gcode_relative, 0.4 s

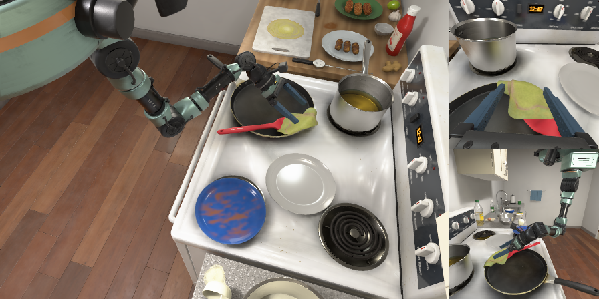R 494 264 75, 82 -12 -56, -15 -99 -1, 80. Camera 435 -445 804, -15 55 -82, 96 27 0

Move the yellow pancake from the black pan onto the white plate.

G91 G1 X-2.1 Y-5.4 Z-7.5 A-0.4 B1.2 C0.0 S80.0
